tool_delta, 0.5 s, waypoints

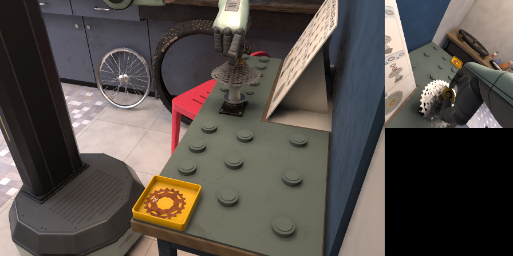R 104 385 851, 1 100 0, -33 0 -95, 19, tips 22 29 129, 23 82 131, 8 54 76, -13 52 68. Camera 530, -1 57 82, 100 3 0

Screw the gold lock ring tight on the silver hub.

R500499501500499500502t500499500i500501500m500500501r500500500
